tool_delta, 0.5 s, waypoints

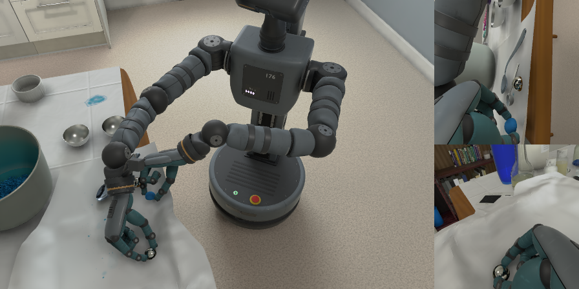R -159 726 299, 60 70 -38, -54 1 -84, 9, tips 15 29 124, 16 62 125, 6 44 68, -10 41 61, -21 40 55. L -163 711 439, -32 74 -59, 92 10 -37, 9, tips 15 -30 125, 15 -65 126, 7 -43 69, -10 -41 61, -22 -40 55. Camera 741, 0 77 64, 100 0 0

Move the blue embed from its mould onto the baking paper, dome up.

R500500500500500500491t500503500i500497499m500500500r500500501l501500501 L505499507501500501491t501494499i501505499m500500501r500500500l500500500
